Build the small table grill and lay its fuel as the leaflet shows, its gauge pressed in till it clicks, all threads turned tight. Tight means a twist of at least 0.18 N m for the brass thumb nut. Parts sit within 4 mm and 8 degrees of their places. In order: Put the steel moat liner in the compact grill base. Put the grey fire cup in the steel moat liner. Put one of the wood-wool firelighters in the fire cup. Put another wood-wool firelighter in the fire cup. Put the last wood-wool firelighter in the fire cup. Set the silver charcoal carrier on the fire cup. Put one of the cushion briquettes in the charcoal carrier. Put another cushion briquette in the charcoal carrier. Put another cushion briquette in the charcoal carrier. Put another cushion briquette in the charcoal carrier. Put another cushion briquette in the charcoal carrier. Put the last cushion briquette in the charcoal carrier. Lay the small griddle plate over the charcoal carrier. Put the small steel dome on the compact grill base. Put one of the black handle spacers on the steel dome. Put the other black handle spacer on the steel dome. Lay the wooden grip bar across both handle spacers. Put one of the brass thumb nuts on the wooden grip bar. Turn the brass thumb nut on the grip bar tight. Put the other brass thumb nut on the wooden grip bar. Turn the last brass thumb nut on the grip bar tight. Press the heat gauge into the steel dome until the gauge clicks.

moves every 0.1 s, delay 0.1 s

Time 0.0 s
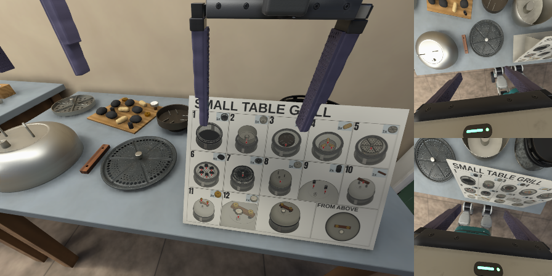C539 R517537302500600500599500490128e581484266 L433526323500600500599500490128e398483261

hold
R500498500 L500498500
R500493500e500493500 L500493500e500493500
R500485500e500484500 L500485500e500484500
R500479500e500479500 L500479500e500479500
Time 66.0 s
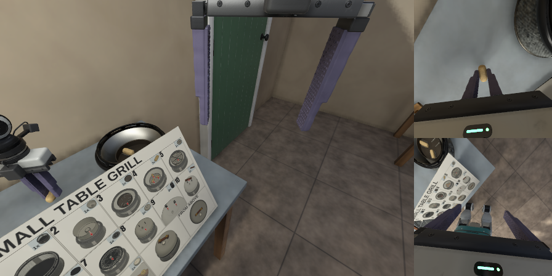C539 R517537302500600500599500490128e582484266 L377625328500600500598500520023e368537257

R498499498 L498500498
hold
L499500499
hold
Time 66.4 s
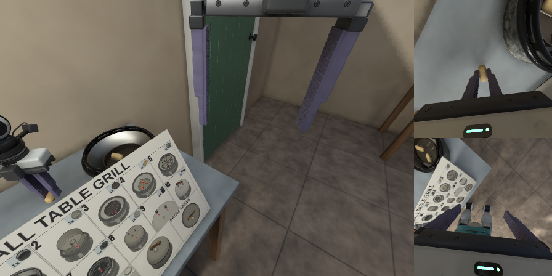C539 R517537302500600500599500490128e582484266 L377625328500600500598500520023e368537257

hold
hold
L503490503500502500500
L508478507500505500500
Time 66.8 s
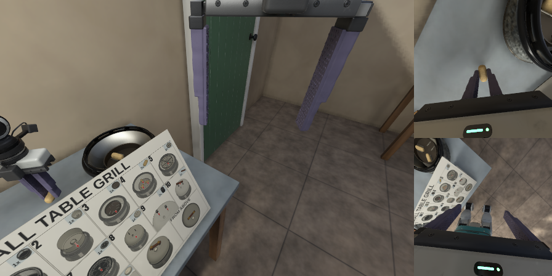C539 R517537302500600500599500490128e581484266 L377625328500600500598500520023e367537256

L514463512500508500500
L518452516500510500500
L522452520499512500500
L526460523499515500500
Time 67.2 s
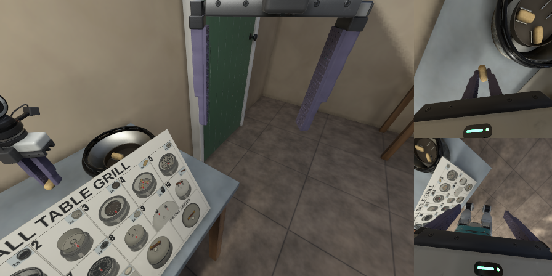C539 R517537302500600500599500490128e581484266 L382610333500600501600500509023e369534259

L534476530500519500500e520483533
L541491537500523500500e527486539
L544500540500525500500e532492541
L544505539501525500500e535497541
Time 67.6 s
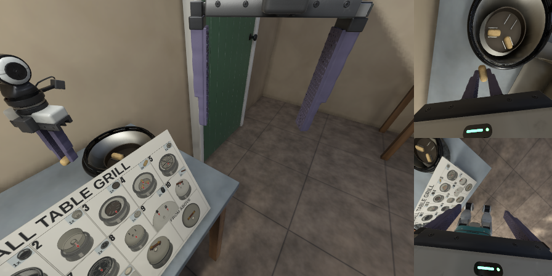C539 R517537302500600500599500490128e581484266 L396599346500600499598500481023e378528274

L542515538501524500500e537503537
L541526537501523500500
L539531537501523500500
L537530534501521500500
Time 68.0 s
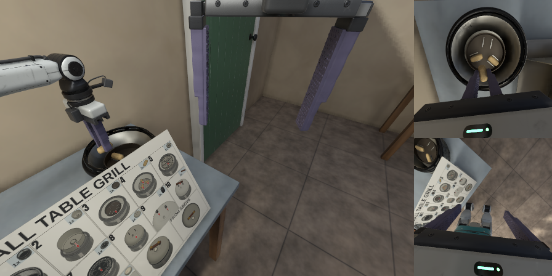C539 R517537302500600500599500490128e581484266 L415605362500600499585499447023e395529291

L529523526501516500500
L519515517501511500500
L508507509501506500500
hold
